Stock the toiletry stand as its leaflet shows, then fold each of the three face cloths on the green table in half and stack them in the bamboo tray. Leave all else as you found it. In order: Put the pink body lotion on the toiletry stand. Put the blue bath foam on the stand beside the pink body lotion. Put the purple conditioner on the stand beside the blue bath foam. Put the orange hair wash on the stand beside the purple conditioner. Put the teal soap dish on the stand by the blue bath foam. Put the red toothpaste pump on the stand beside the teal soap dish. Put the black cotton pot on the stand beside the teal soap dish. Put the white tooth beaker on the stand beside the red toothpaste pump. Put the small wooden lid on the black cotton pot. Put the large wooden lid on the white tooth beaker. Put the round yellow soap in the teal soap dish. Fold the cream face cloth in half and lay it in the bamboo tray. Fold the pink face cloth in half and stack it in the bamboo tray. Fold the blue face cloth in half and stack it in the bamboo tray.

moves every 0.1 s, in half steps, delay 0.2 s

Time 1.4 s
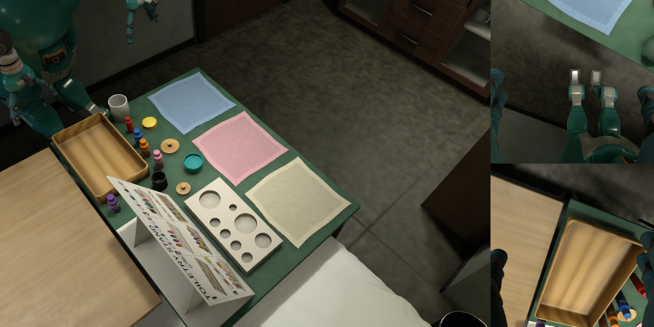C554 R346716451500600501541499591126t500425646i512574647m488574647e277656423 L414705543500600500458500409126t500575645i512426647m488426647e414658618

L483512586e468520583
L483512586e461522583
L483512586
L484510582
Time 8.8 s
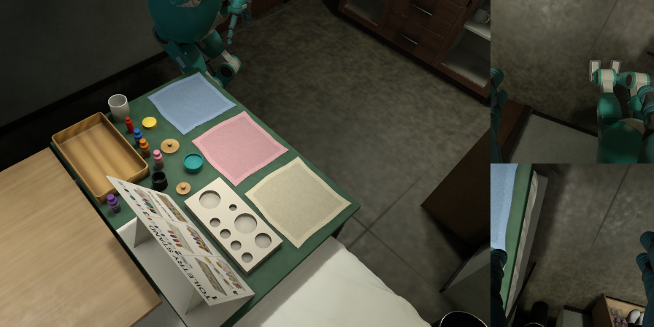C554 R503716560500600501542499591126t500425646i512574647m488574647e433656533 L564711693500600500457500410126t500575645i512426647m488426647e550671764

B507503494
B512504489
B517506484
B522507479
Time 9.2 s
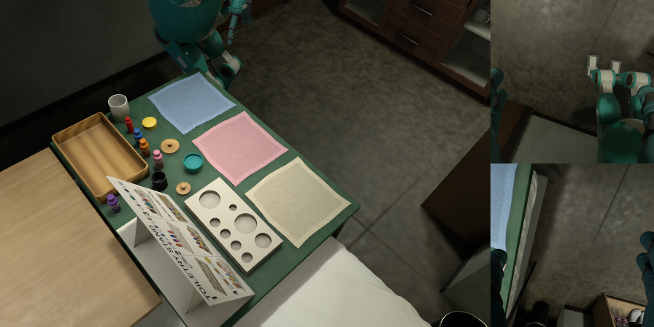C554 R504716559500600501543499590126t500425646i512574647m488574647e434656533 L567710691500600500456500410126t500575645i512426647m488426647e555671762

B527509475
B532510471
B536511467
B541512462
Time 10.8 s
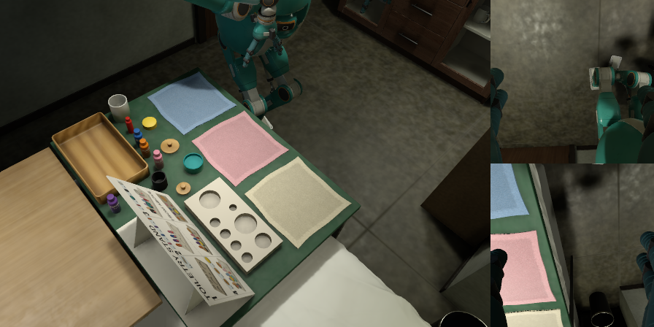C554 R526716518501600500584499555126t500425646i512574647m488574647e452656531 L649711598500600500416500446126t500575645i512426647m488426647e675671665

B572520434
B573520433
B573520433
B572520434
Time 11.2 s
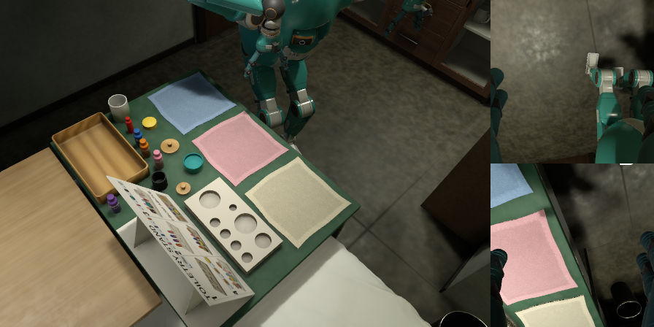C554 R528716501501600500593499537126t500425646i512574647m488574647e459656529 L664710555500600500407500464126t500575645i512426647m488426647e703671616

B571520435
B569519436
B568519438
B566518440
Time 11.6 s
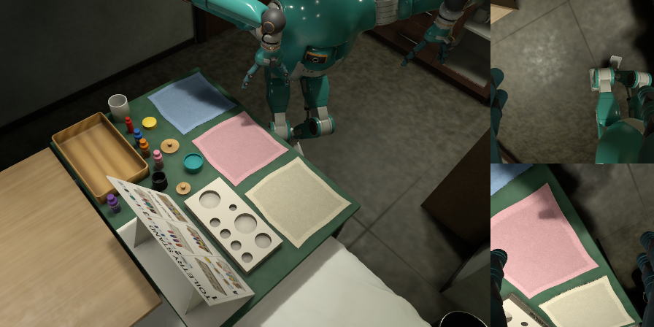C554 R527716483501600500598499518126t500425646i512574647m488574647e464656525 L671711510500600500401500483126t500575645i512426647m488426647e721671562

B563518442
B560517444
B557517447
B554516450
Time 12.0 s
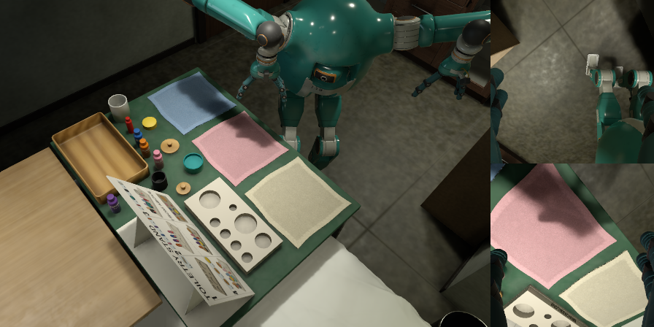C554 R523716469501600500600499501126t500425646i512574647m488574647e468656520 L669711469500600500400500500126t500575645i512426647m488426647e728671512

B551515453
B547514457
B543513461
B539512465
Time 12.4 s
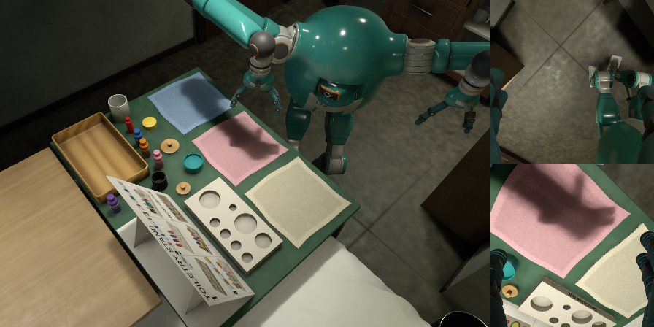C554 R518716457501600500599499486126t500425646i512574647m488574647e471656516 L663711437500600500401500515126t500575645i512426647m488426647e727671471

B534511468
B529509472
B524508477
B520506482
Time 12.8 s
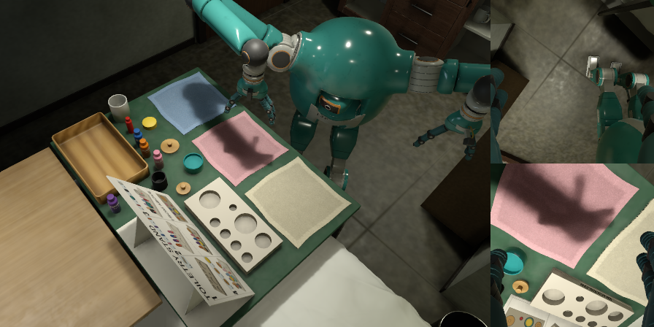C554 R513716450501600500597499477126t500425646i512574647m488574647e472656513 L656711416500600500403500524126t500575645i512426647m488426647e723671444

B515505487
B510503491
hold
hold
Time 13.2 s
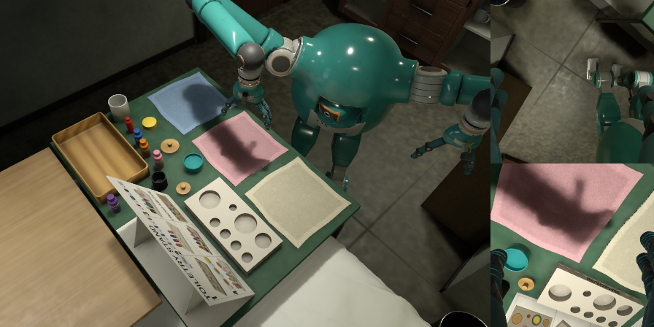C554 R511717446501600500596499473126t500425646i512574647m488574647e473656511 L652711406500600500404500528126t500575645i512426647m488426647e720671431

hold
hold
hold
hold
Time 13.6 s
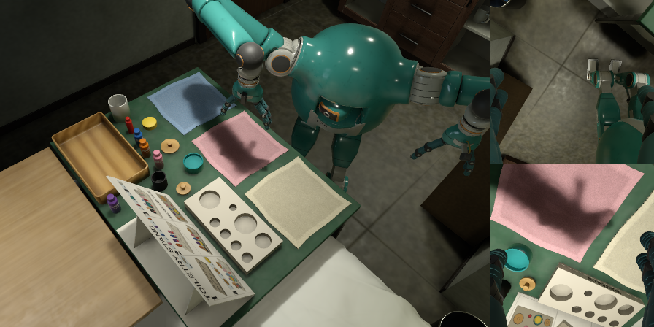C554 R511716447501600500596499473126t500425646i512574647m488574647e473656511 L652710407500600500404500528126t500575645i512426647m488426647e720671431

hold
hold
B502497506
B505489518
B509481532
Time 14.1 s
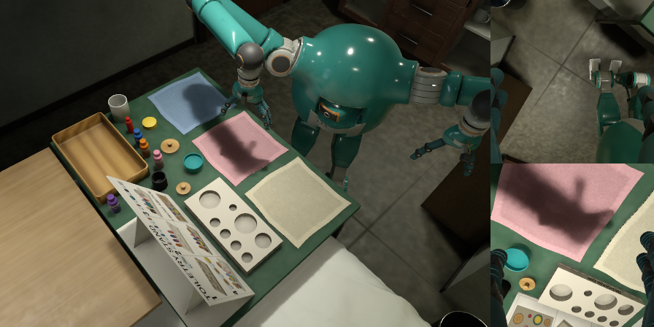C554 R511716446501600500596499473126t500425646i512574647m488574647e473656511 L652711407500600500404500528126t500575645i512426647m488426647e720671432

B513476542
B514475544
B512478539
B508485526
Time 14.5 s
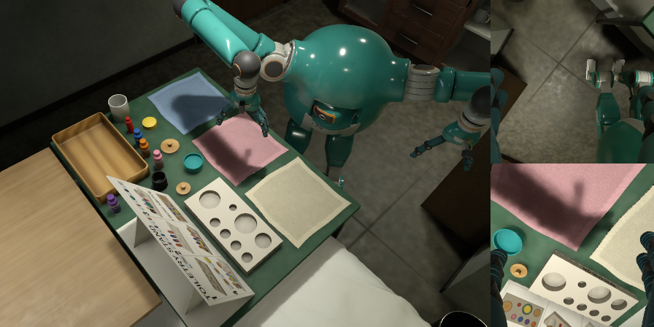C554 R508717434501600500599499484126t500425646i512574647m488574647e463656494 L652710410500600500401500517126t500575645i512426647m488426647e717671443

B503494511
hold
hold
hold
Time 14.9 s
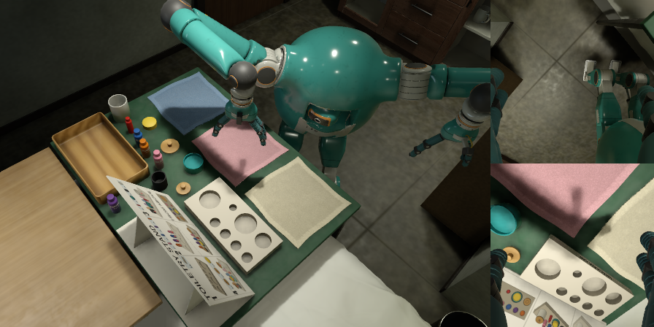C554 R507716429501600500599499489126t500425646i512574647m488574647e459656486 L652711412500600500401500512126t500575645i512426647m488426647e716671448

hold
hold
hold
hold
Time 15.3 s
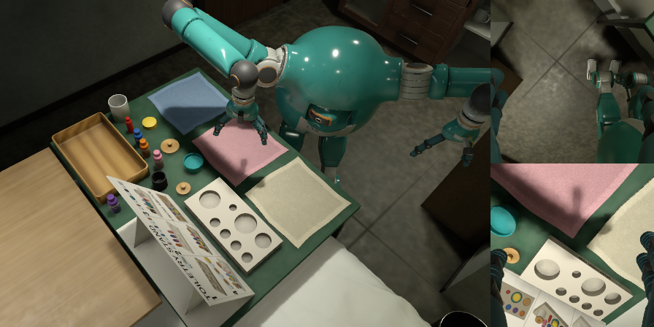C554 R507717429501600500599499489126t500425646i512574647m488574647e459656487 L653711412500600500401500512126t500575645i512426647m488426647e716671448

hold
R496498499
R491496496498496500500e499500504
R484494493498494502500e500498508
R477492491497494505500e500498510
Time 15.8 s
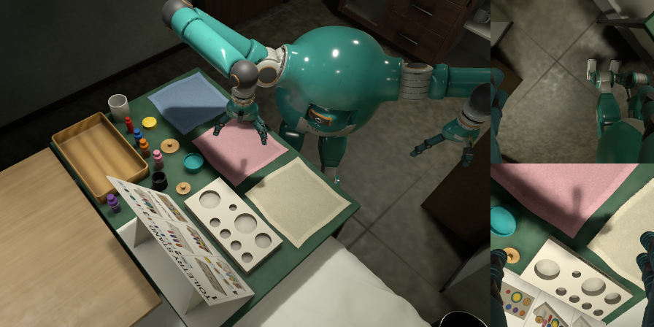C554 R507716429501600500599499489126t500425646i512574647m488574647e459656487 L653711412500600500401500512126t500575645i512426647m488426647e716671448

R471490490497492505500e499502513
R465486490497488505500e497502515
R459484489497486505500e498502517
R454484488495486505500e498502519
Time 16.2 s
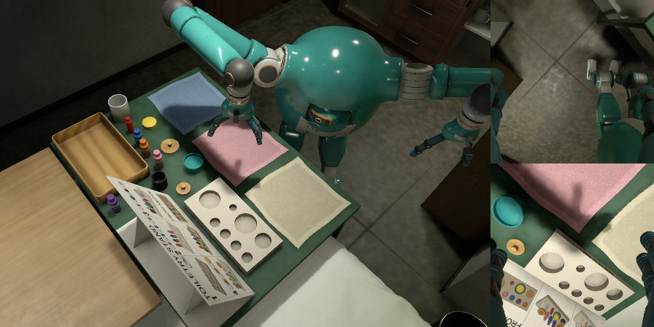C554 R501714427498600498600502495126t500425646i512574647m488574647e459656489 L653711412500600500401500512126t500575645i512426647m488426647e716671448

R448482489495486507500e497504521
R443480492497484507500
R439482495497482507500e495510524
R436484498497482507500e493512524
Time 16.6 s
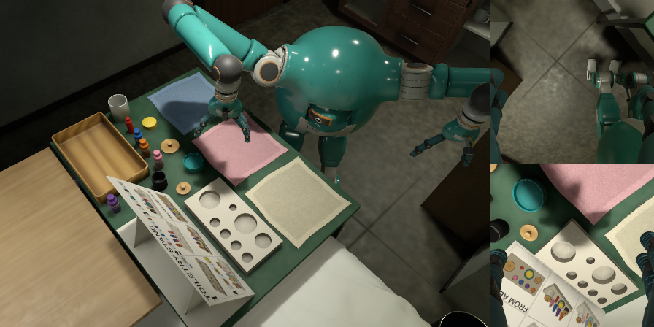C554 R491711424495600494600506506126t500425646i512574647m488574647e458657494 L653711412500600500401500512126t500575645i512426647m488426647e716671448

R433484501499482504500e493514524
R431486505501480504500e493516522
R432490509501480504500e493520522
R435492513501480504500e492522520
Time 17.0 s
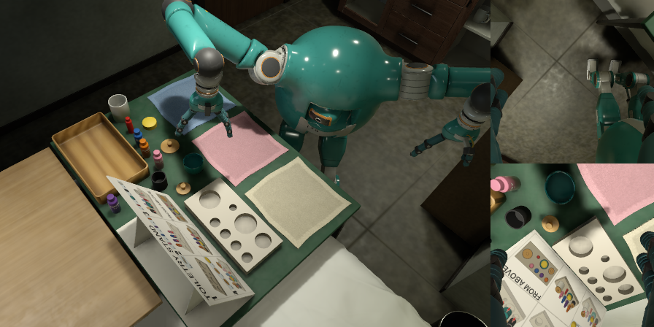C554 R477707424493599492598509520126t500425646i512574647m488574647e457660499 L653711412500600500401500512126t500575645i512426647m488426647e716671448

R436498515503478503500e490526519
R438502516505478503500e489526515
R442506517504478501500e491526514
R447510518506478499500e492526512
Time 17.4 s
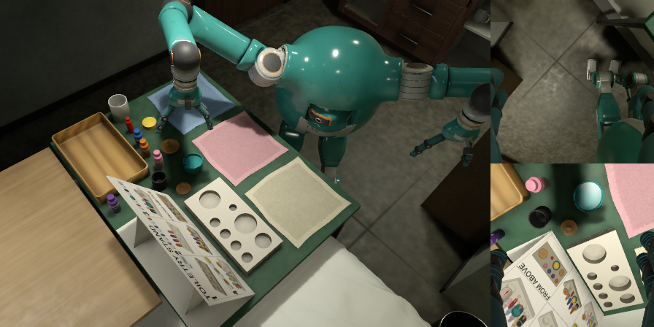C554 R463706426492599492593510535126t500425646i512574647m488574647e455665503 L653710412500600500401500512126t500575645i512426647m488426647e716671448

R451512519506478499500e492526510
R457514518505480497500e492526508
R463518517505480497500e492526508
R467520516505482497500e493524506
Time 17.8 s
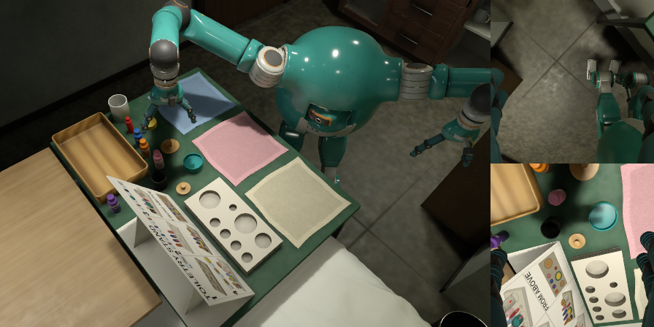C554 R452708430494600495586508551126t500425646i512574647m488574647e453671506 L653710412500600500401500512126t500575645i512426647m488426647e716671448

R473518514505484497500e495520503
R478516513503484497500e494520501
R482514510503486497500e494520501
R485512507503490497500e496514501
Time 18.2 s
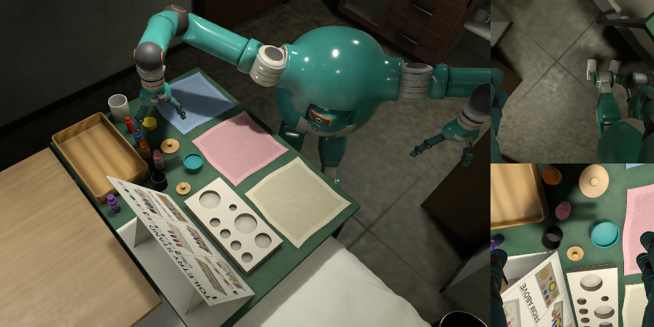C554 R445712434498600498579503562126t500425646i512574647m488574647e452676507 L653711412500600500401500512126t500575645i512426647m488426647e716671448

R489510505503492497500e498510498
R493508504502494498500
R497504503500496500500
hold
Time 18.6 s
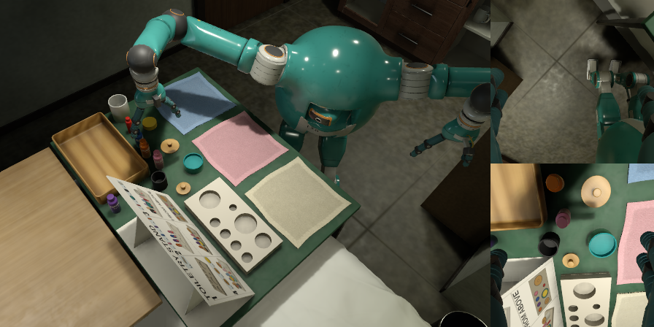C554 R442714435500600500573500568126t500425646i512574647m488574647e451678507 L653711412500600500401500512126t500575645i512426647m488426647e716671448

hold
R497508497t500501500i500499500m500499500
R494516493t500510500i500490500m500490500
R492518492t500512500i500488500m500488500
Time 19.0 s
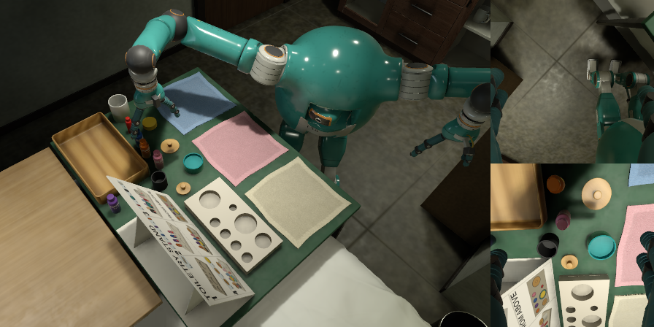C554 R442714435500600500573500569126t500425646i512574647m488574647e451678507 L653711412500600500401500512126t500575645i512426647m488426647e716671448

R492518492t500511499i500489499m500489499
R492518494t500508499i500490499m500490499
R492520494t500506500i500489500m500489500
R493520495t500506500i500488500m500488500
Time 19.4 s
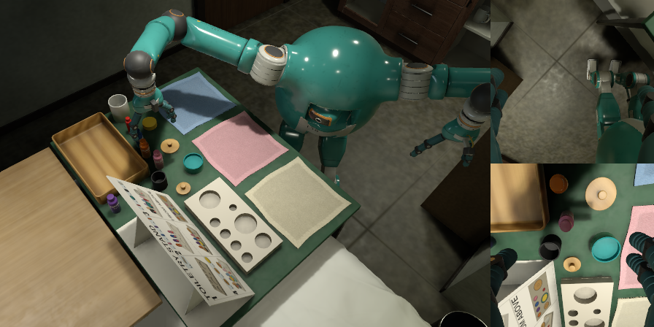C554 R440718434500600500573500569106t500438646i512560647m488560647e451678506 L653711412500600500401500512126t500575645i512426647m488426647e716671448

R495520495t500506500i500487500m500487500
R497520495t500507500i500488500m500488500
R497522495t500508500i500488500m500488500
R497522497t500509500i500488500m500488500
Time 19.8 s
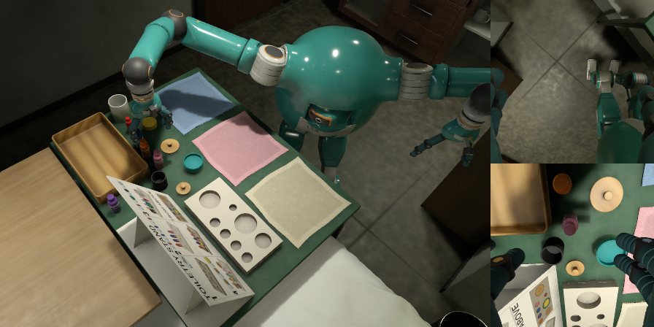C554 R439723433500600500573500569084t500445646i512546646m488546646e451678506 L653711412500600500401500512126t500575645i512426647m488426647e716671448

R498522498t500509500i500490500m500490500
R498522498t500509500i500495500m500495500
R498520498t500509500i500497500m500497500e498508500
R500520500t500511500i500498500m500498500
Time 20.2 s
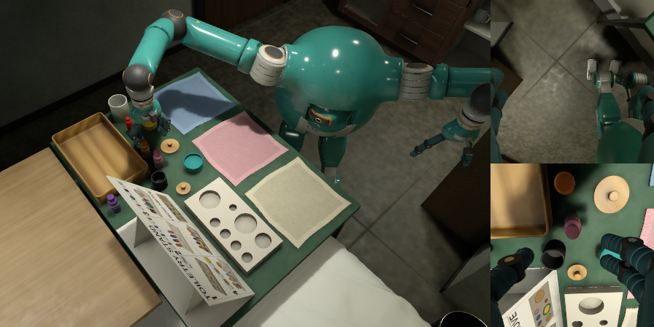C554 R439728432500600500573500569061t500455646i512533647m488533647e451677506 L653711412500600500401500512126t500575645i512426647m488426647e716671448

R500522500t500507499i500492499m500492499
R498522500t500502500i500499500m500499500
R500520500t500506499i500496499m500496499
R500520500t500502500i500503500m500503500
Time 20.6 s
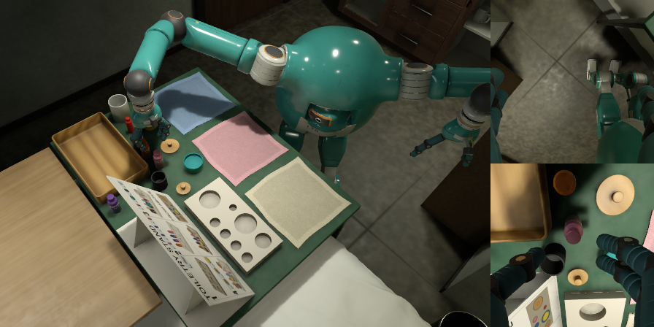C554 R438732432500600500573500569046t500466645i512529646m488529646e451678506 L653711412500600500401500512126t500575645i512426647m488426647e716671448

R500518500
R500510500
R500504500
hold
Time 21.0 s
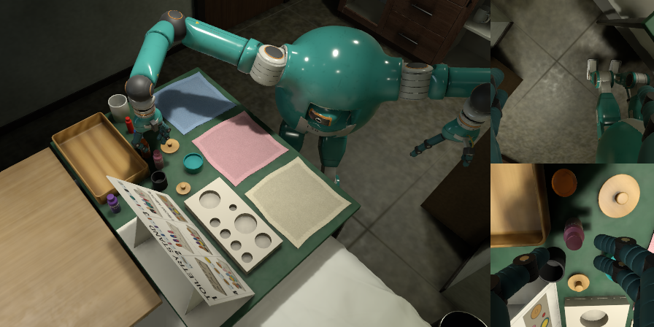C554 R438736432500600500573500569045t500468645i512530646m488530646e451678506 L653711412500600500401500512126t500575645i512426647m488426647e716671448

hold
R502508498t500503500i500497500m500497500
R503518497t500504500i500496500m500496500
R503524497
R502526498t500503500
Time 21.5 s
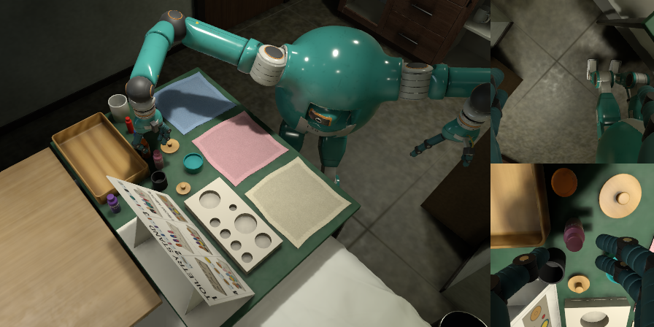C554 R439738432500600500573500569043t500470645i512530646m488530646e451678506 L653711412500600500401500512126t500575645i512426647m488426647e716671448

R502526498t500512497i500491498m500491498
R502526498t500504500i500497500m500497500
R502522498t500511497i500491498m500491498
R500518500t500494502i500503502m500503502
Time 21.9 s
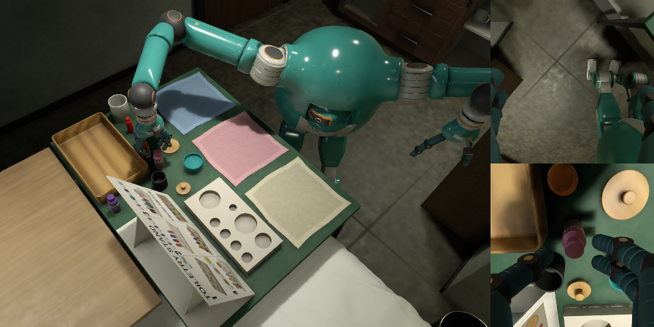C554 R439743431500600500573500569029t500478644i512524645m488524645e451678505 L653711412500600500401500512126t500575645i512426647m488426647e716671448

R500510502i500504501m500504501
R500504500
hold
hold
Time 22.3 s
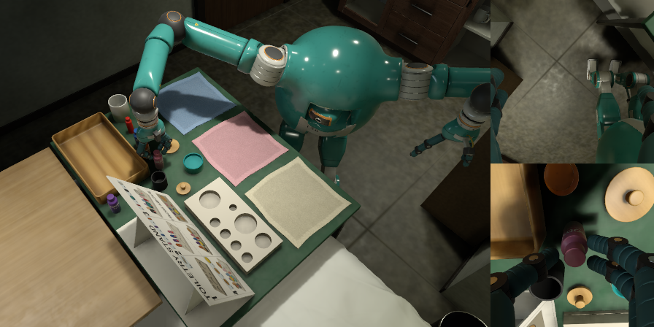C554 R439746431500600500573500569032t500475645i512524646m488524646e451678505 L653711412500600500401500512126t500575645i512426647m488426647e716671448

Rt500505500i500496500m500496500
hold
Rt500505500i500495500m500495500
Rt500505500i500495500m500495500
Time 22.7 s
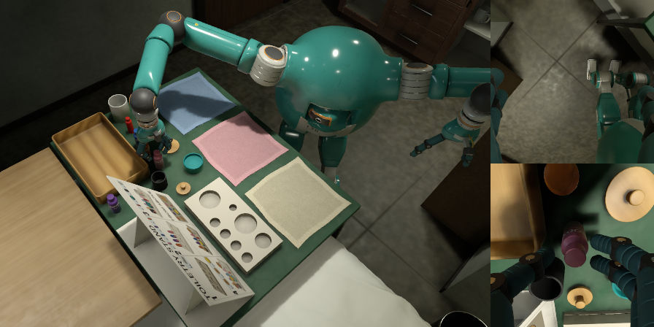C554 R439746431500600500573500569030t500477646i512524646m488524646e451678505 L653711412500600500401500512126t500575645i512426647m488426647e716671448

Rt500505500i500495500m500495500
Rt500505500i500495500m500495500
Rt500505500i500495500m500495500
Rt500505500i500495500m500495500
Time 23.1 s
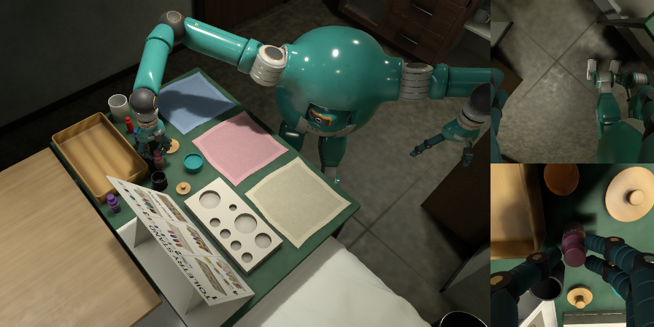C554 R439746431500600500573500569019t500482646i512518646m488518646e451678505 L653711412500600500401500512126t500575645i512426647m488426647e716671448

Rt500505500i500495500m500495500
Rt500503499i500499500m500499500
Rt500507497i500496498m500496498
Rt500512494i500492496m500492496
Rt500513494i500490496m500490496
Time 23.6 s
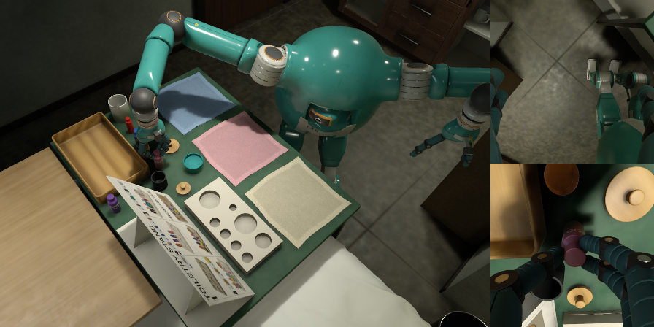C554 R439746431500600500573500569013t500485646i512516647m488515647e451678505 L653711412500600500401500512126t500575645i512426647m488426647e716671448

Ri500490496m500490496
hold
hold
R500490500
R500478500
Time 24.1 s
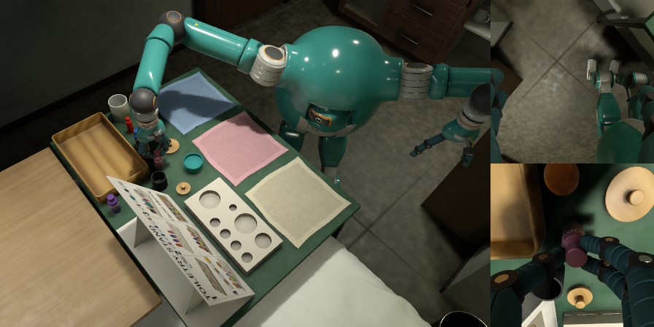C554 R439746431500600500573500569011t500487645i512515646m488515646e451678505 L653711412500600500401500512126t500575645i512426647m488426647e716671448

R500466500e499508504
R500460502
R500450500
R502442498
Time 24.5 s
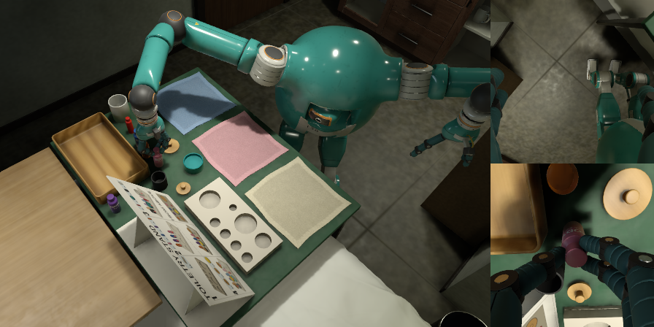C554 R439741431500600500573500569011t500487645i512515646m488515646e451679506 L653710412500600500401500512126t500575645i512426647m488426647e716671448

R515440484
R530446469
R545468453
R556488440
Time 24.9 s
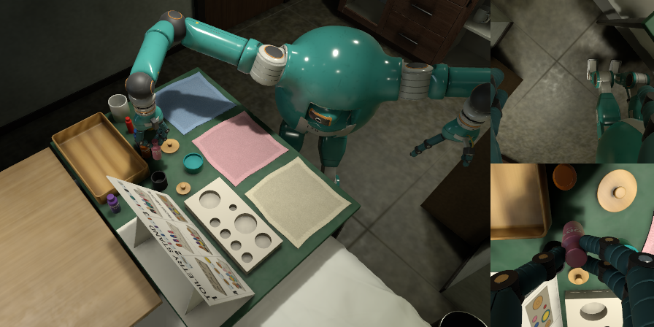C554 R441729429500600500573500569011t500487645i512515646m488515646e450677503 L653711412500600500401500512126t500575645i512426647m488426647e716671448

R563498432
R563500432
R561502435
R563500434
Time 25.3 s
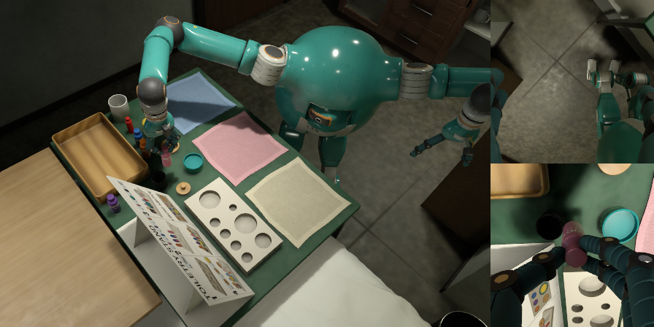C554 R453726416500600500573500569011t500487645i512515646m488515646e449675489 L653711412500600500401500512126t500575645i512426647m488426647e716671448

R563500434
R563500434
R563500432
R561500433e521490423
